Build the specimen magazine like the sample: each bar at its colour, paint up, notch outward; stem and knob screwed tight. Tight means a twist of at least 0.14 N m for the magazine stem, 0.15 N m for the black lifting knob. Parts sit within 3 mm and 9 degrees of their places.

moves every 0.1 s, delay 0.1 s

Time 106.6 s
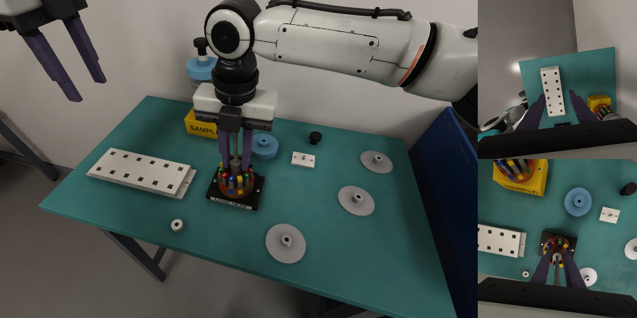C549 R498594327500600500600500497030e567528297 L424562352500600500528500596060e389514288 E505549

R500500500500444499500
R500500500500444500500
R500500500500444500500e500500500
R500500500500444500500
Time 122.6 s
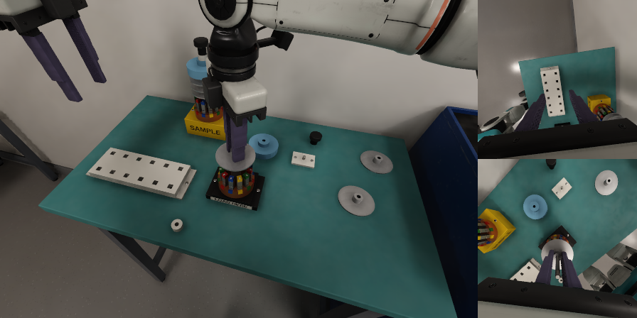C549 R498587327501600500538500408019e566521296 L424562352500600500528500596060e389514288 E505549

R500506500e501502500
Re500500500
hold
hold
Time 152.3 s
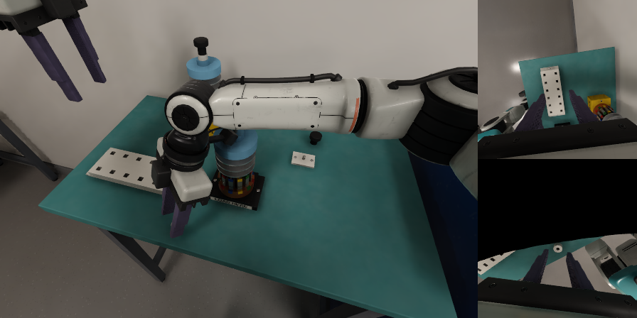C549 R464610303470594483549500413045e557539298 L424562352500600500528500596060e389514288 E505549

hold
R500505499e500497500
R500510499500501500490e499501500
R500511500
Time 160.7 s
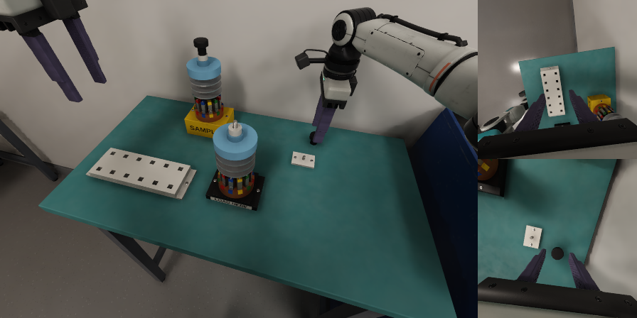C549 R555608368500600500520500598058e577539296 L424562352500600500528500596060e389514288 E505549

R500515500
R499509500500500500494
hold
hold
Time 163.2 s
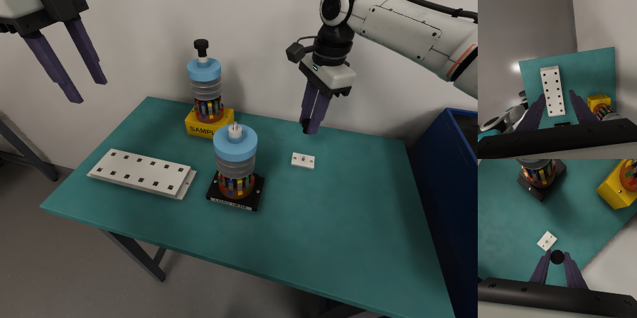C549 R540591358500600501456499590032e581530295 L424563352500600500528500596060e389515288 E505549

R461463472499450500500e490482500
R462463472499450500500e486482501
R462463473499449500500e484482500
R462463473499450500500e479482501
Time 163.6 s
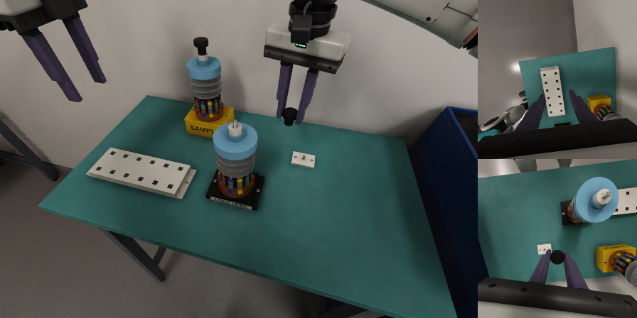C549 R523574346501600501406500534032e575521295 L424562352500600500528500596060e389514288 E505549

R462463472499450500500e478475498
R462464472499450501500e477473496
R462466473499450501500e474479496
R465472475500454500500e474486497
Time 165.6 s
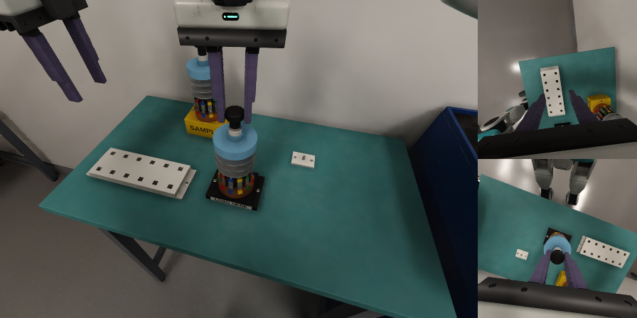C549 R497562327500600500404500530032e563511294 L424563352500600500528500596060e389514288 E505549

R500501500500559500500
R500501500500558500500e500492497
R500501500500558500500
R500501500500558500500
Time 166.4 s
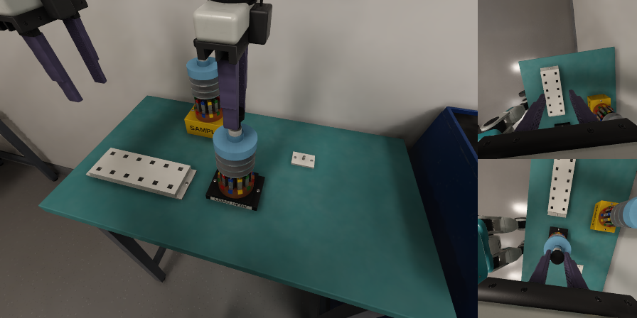C549 R497562328500600500548500588032e563505291 L424562352500600500528500596060e389514288 E505549

R500501500500558500500
R500501500500558500500e498489495
R500501500500558500500
R500501500500559500500e497489494
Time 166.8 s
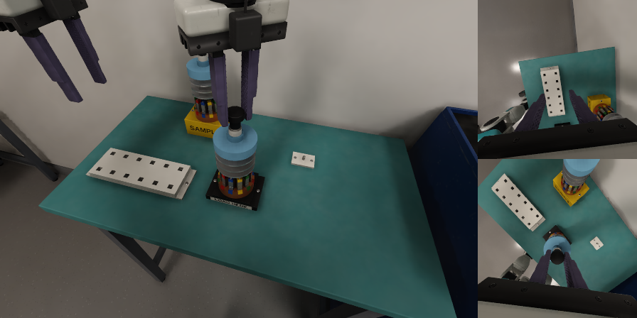C549 R498562328500600500598500519032e562500289 L424563352500600500528500596060e389514288 E505549

R500501500500559500500
R500501500500558500500
R499501500500558500500e496489493
R499501500500558500500
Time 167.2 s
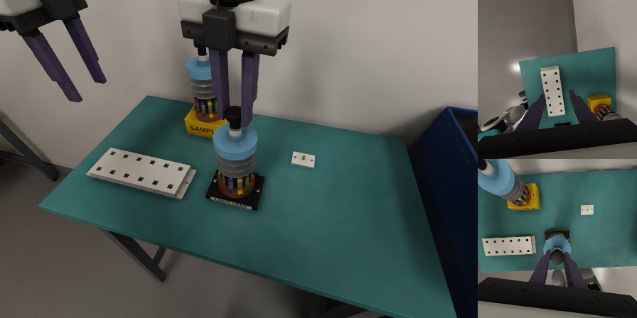C549 R498562328500600500577500436032e560495287 L424562352500600500528500596060e389514288 E505549

R499501500500558500500e495488492
R499501500500558500500
R499501500500556500500e494488491
R499501500500546500500
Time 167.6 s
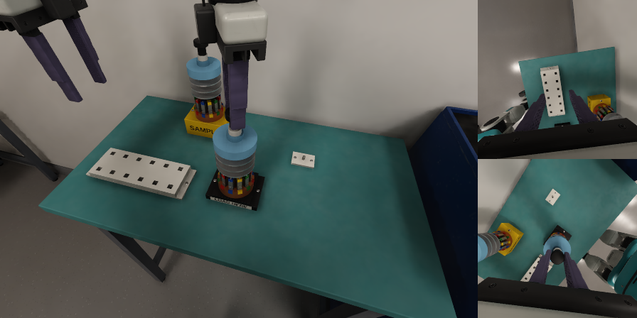C549 R498562328500600500500500400032e558490283 L424562352500600500528500596060e389514288 E505549

R499501500500535500500
R499501499500529500500e489485487
R499501499500526500500e473473474
R499501500500517500500e475478477
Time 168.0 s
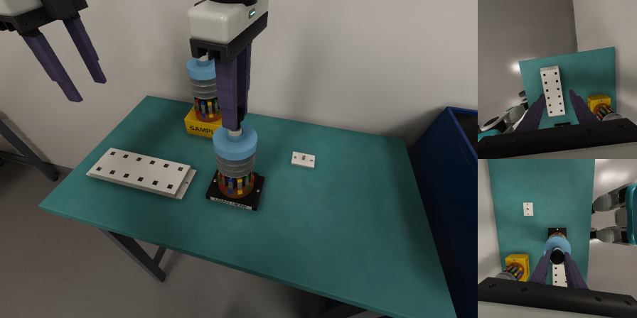C549 R497562327500600500449500414032e551483277 L424562352500600500528500596060e389514288 E505549

R499501500500507500500
hold
hold
R499501500500499500514
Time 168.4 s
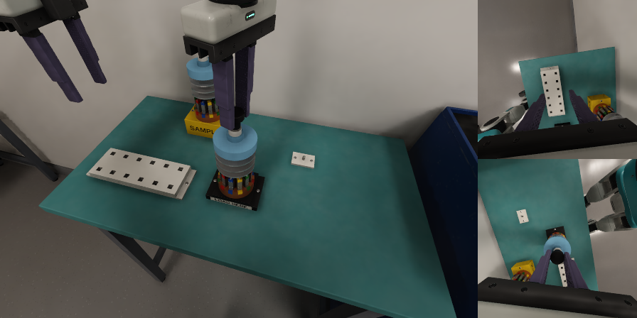C549 R498562327500600500440500420032e549481274 L424563352500600500528500596060e389514288 E505549

R499501500500499500511
hold
hold
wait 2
R501499500500497500500
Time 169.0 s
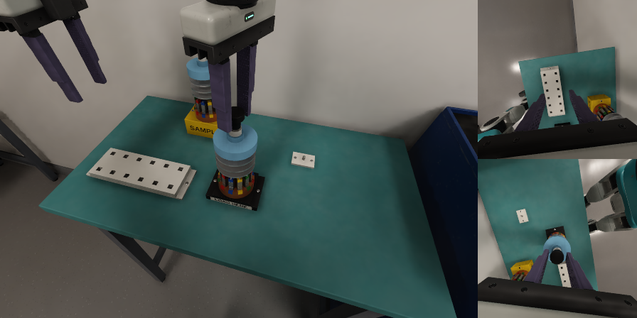C549 R497563327500600500440500420043e549481274 L424563352500600500528500596060e389514288 E505549

R500499500500478500500e515511513
R500500500500455500500
R501500502500444500500
R500500500500442500500
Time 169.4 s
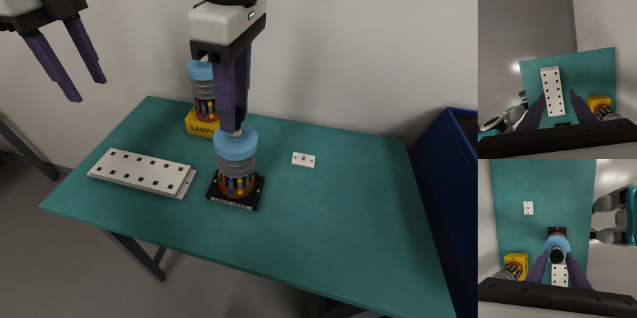C549 R498562327500600500481500402043e555486280 L424563352500600500528500596060e389514288 E505549

R500500500500442500500
R500500500500442500500e508512508
R500500500500443500500
R500500500500442500500e505511508
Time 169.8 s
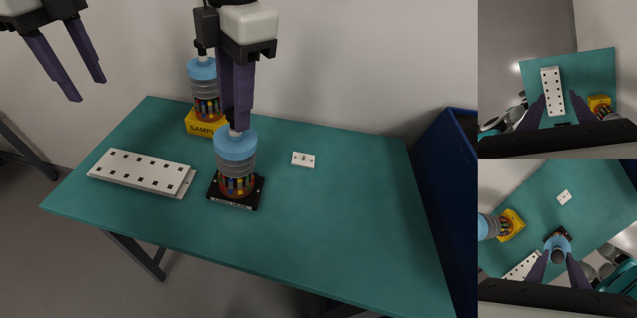C549 R497562327500600500563500423043e559492284 L424562352500600500528500596060e389514288 E505549

R500500500500442500500
R500500500500442500500e504511507
R500501500500442499500
R500500500500442499500e502510506
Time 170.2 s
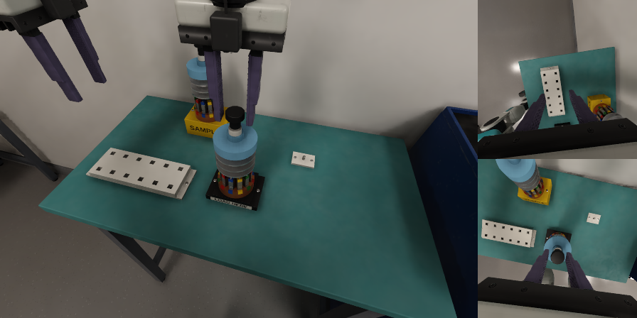C549 R497562328500600500600500500043e561497288 L424562352500600500528500596060e389514288 E505549

R500500500500442500500
R500500500500442500500e502508504
R500501499500442500500e500505503
R499500500500442500500
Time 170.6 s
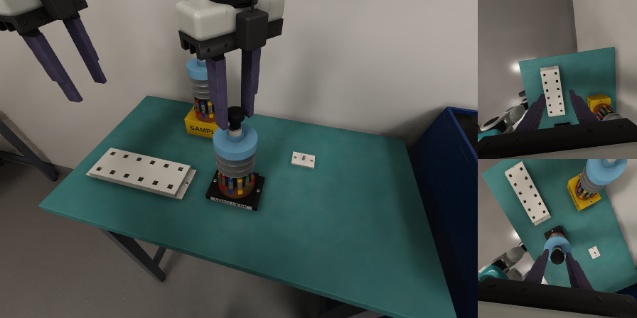C549 R498562328500600500564500577043e562500289 L424562352500600500528500596060e389514288 E505549

R500500500500442500500e500507504
R501500500500442499500
R500500500500442500500
R500500500500445500493e501508504
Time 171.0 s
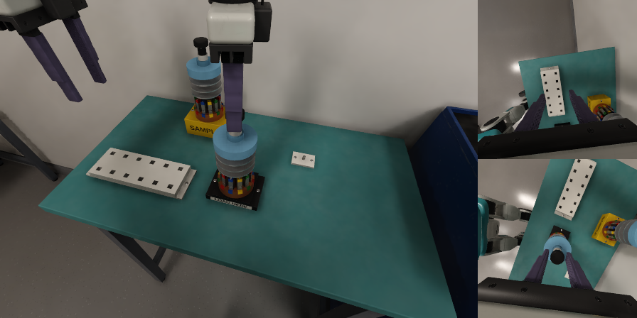C549 R498562327500600500482500598043e563505292 L424562352500600500528500596060e389514288 E505549

R500500501500465500500
R500500500500487500500
hold
R500500500501500500493
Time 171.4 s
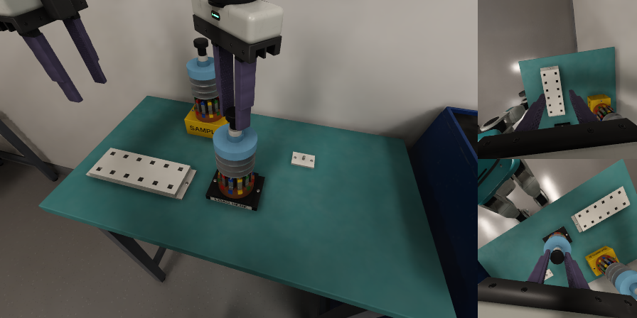C549 R498562328500600500442500582036e563506292 L424563352500600500528500596060e389514288 E505549

hold
R500500500500500500493
hold
R500500500500503500500
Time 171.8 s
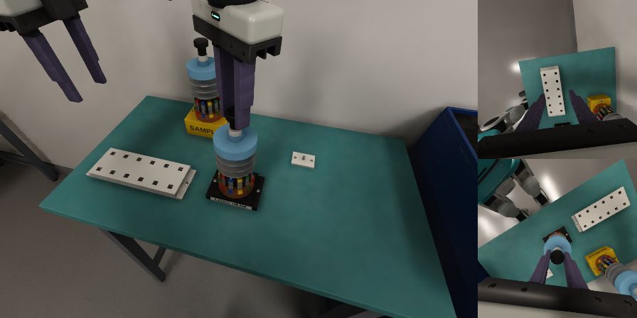C549 R498562327500600500442500582032e563506292 L424563352500600500528500596060e389514288 E505549

R500500500500522500500
R500500500500545500500e500494497
R500500500500556500500
R500500500500557500500e499489495
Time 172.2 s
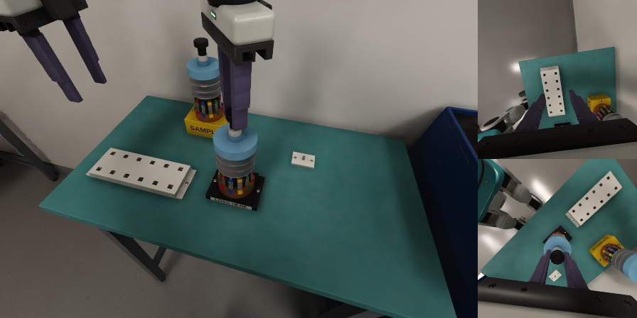C549 R498562327500600500484500599032e563504291 L424563352500600500528500596060e389514288 E505549

R500500500500558500500
R500500500500558500500e498489494
R500500500500558500500
R500500500500558500500
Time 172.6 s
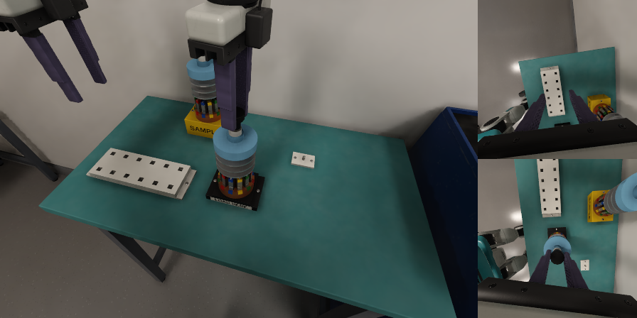C549 R498562328500600500565500576032e562499289 L424563352500600500528500596060e389514288 E505549

R500500500500558500500e496488494
R500500500500558500500
R500500499500558500500e495488493
R500500500500558500500
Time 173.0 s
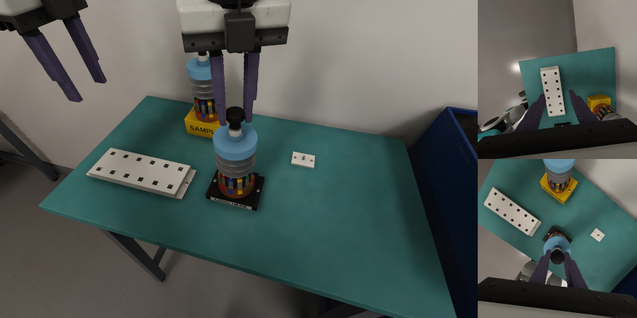C549 R498562328500600500600500498032e560494286 L424562352500600500528500596060e389514288 E505549

R499500500500558500500e493488492
R499500500500558500500
R499500500500558500500e492488491
R500500500500558500500
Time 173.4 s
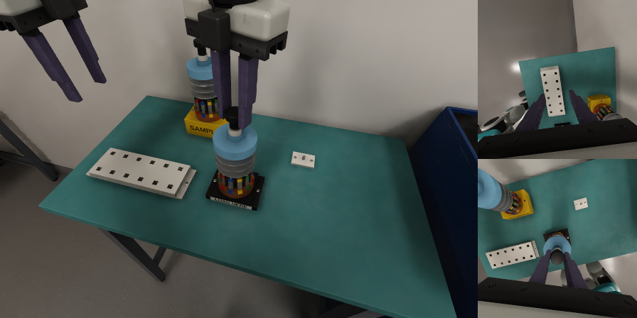C549 R498562328500600500562500422032e557489282 L424562352500600500528500596060e389514288 E505549

R499500500500558500500e496495496
R499500500500557500500
R500500500500548500500
R499500500500537500500
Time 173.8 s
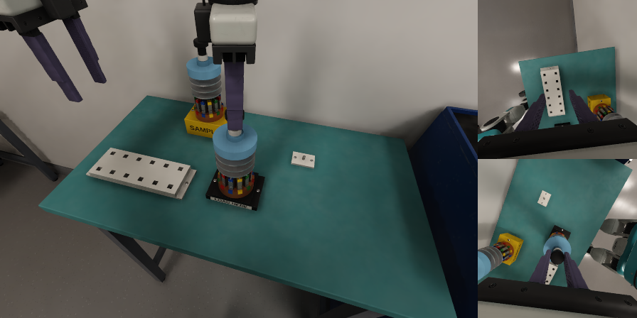C549 R498562328500600500482500402032e555486280 L424562352500600500528500596060e389514288 E505549

R499500500500532500500e487488489
R499500499500527500500e477481480
R499500500500516500500
hold
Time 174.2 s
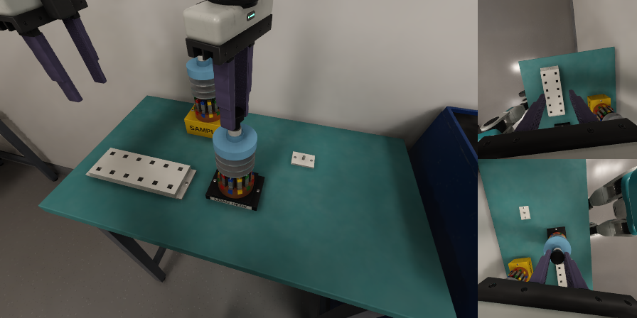C549 R498562328500600500441500419032e549481275 L424562352500600500528500596060e389514288 E505549

hold
hold
R499500500500499500515
R500500500500499500511
hold
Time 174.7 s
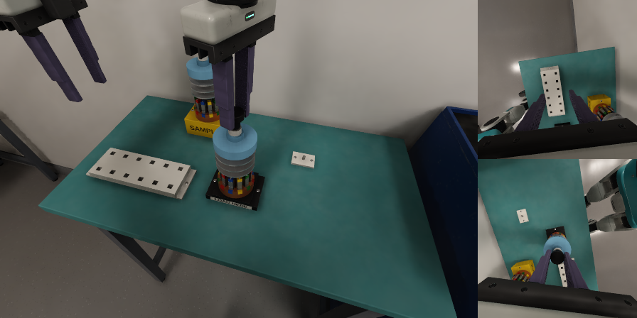C549 R498562327500600500440500420032e549481275 L424562352500600500528500596060e389514288 E505549

hold
hold
R500500500
R500500500500493500500
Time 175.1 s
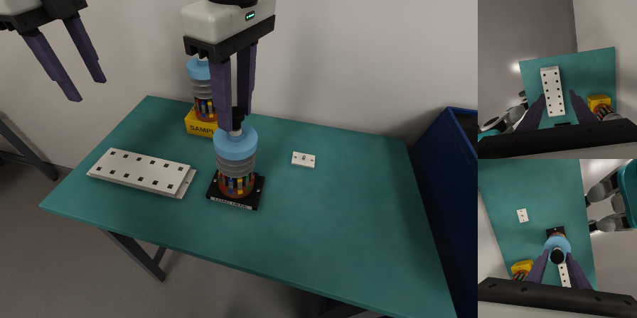C549 R498562327500600500440500420043e549481275 L424562352500600500528500596060e389514288 E505549

R500500500500471500500e515512514
R500500500500451500500
R501500501500444500500
R500500500500442500500
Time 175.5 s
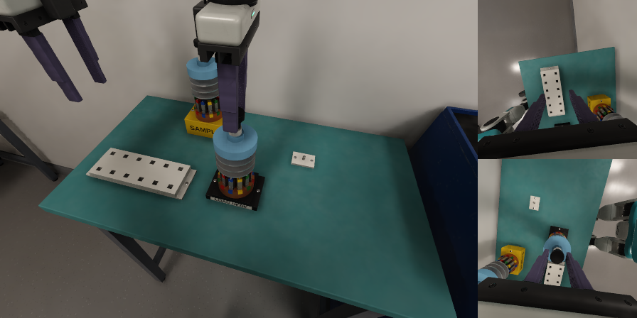C549 R497562327500600500498500400043e556487280 L424562352500600500528500596060e389514288 E505549

R500500500500442500500e508512510
R500500500500442500500
R500500500500442500500e505511508
R500501500500442499500
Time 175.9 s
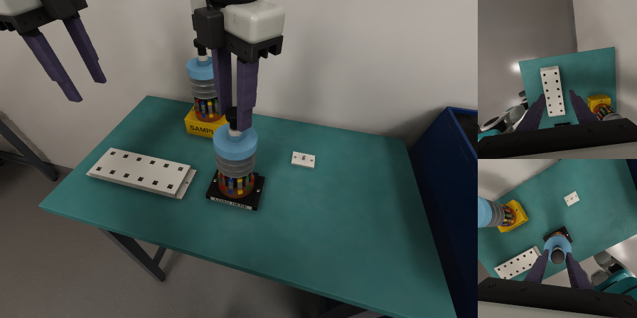C549 R497562327500600500576500435043e559492284 L424562352500600500528500596060e389514288 E505549

R500500500500442499500
R500500500500442500500e504510507
R501500500500443500500
R500500500500442500500
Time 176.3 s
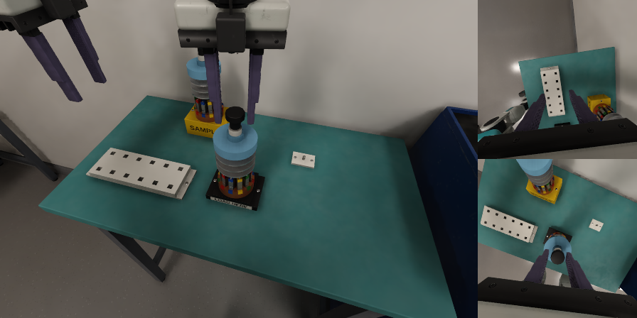C549 R498562328500600500599500517043e561497288 L424562352500600500528500596060e389514288 E505549

R500500500500442500500e502510505
R500500500500442500500
R500500500500442499500e500504502
R500500500500442500500
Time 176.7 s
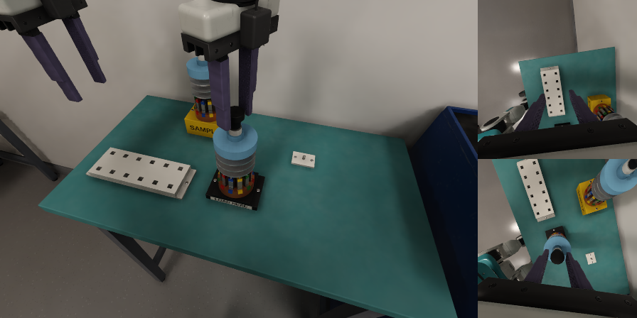C549 R497562328500600500550500587043e562501290 L424562352500600500528500596060e389514288 E505549

R500500500500442500500e501507504
R500501500500442500500
R500500500501442500500e500508504
R500500500500450500493
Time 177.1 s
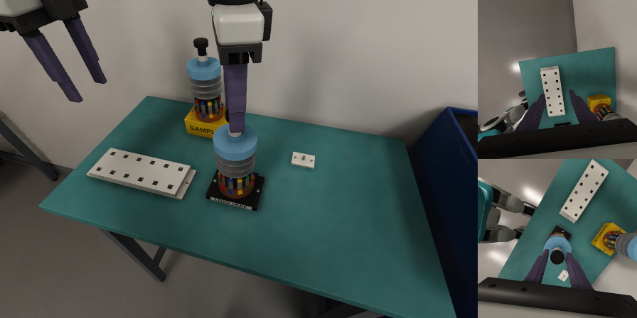C549 R498562328500600500465500594043e563505292 L424563352500600500528500596060e389514288 E505549

R500500500500471500500
hold
R500500500500499500493
hold
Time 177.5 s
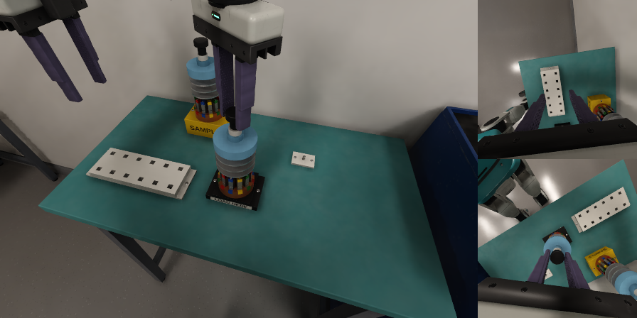C549 R498562328500600500442500581032e563506292 L424562352500600500528500596060e389514288 E505549

R500500500500501500493
hold
hold
R500500500500507500500
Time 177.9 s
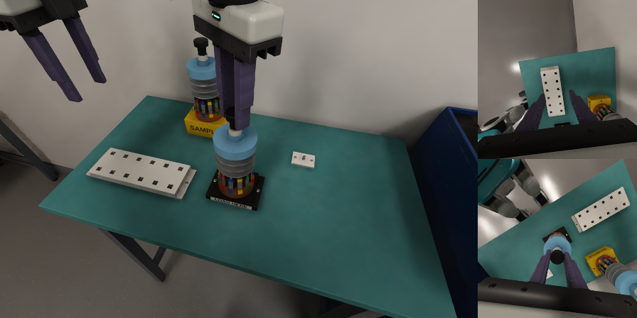C549 R498562328500600500443500582032e563506292 L424562352500600500528500596060e389514288 E505549

R500500500500529500500e499493497
R500500500500549500500
R500500500500557500500
R500500500500558500500e498490496
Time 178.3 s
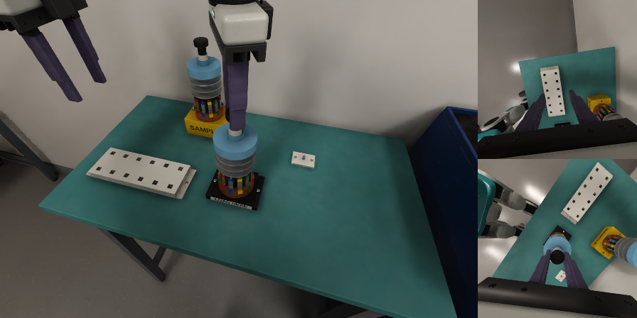C549 R498562328500600500501500600032e563503291 L424562352500600500528500596060e389514288 E505549

R500500500500558500500
R500500500500558500500e496488495
R500500500500558500500
R500500500500558500500e496489494
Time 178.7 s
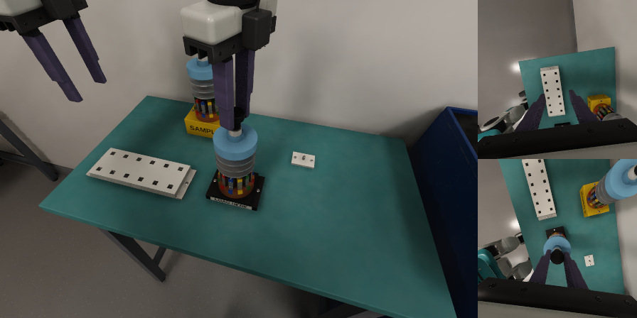C549 R498563328500600500578500563032e562499289 L424562352500600500528500596060e389514288 E505549

R500500500500558500500
R499500500500558500500e495489493
R499500500500558500500
R500500500500558500500e494488493
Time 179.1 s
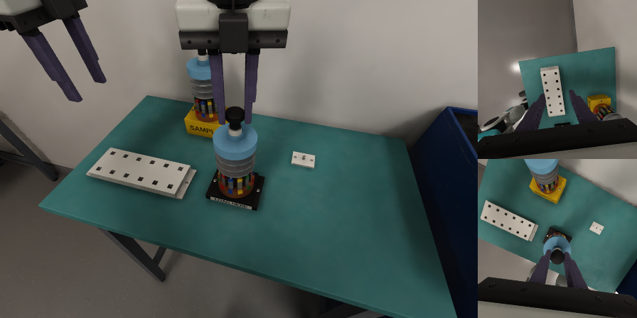C549 R497562328500600500598500480032e560494286 L424562352500600500528500596060e389514288 E505549

R500500500500558500500
R499500500500558500500e493488491
R499500500500558500500
R499500500500558500500
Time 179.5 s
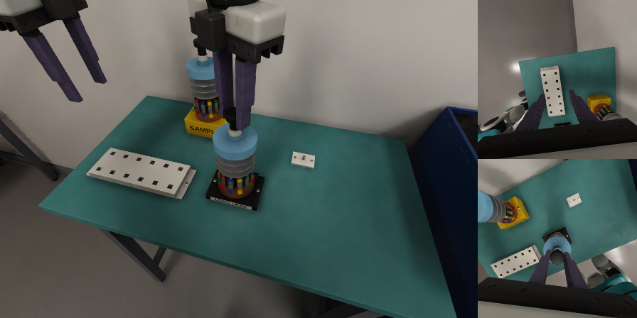C549 R498563328500600500547500412032e557489282 L424562352500600500528500596060e389514288 E505549

R500500500500558500500
R500500500500554500500
R499500500500544500500
R499500500500536500500
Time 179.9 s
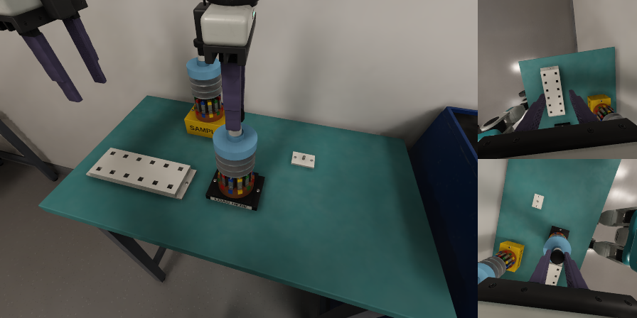C549 R498563328500600500471500404032e555486280 L424562352500600500528500596060e389514288 E505549

R499500499500532500500e487487487
R499500500500524500500e480483481
R499500500500511500500
hold
